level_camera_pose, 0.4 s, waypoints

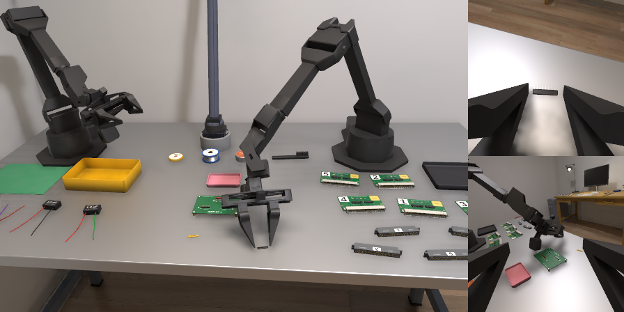R -283 334 909, 80 7 -60, -60 10 -79, 66. L 34 516 622, 7 72 -69, -99 -1 -12, 31. Camera 526, -2 45 89, 100 5 0
R429583477580507440440510421066 L508629405507572431401499488031

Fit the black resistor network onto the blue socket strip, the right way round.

L508629405507572431401499488020
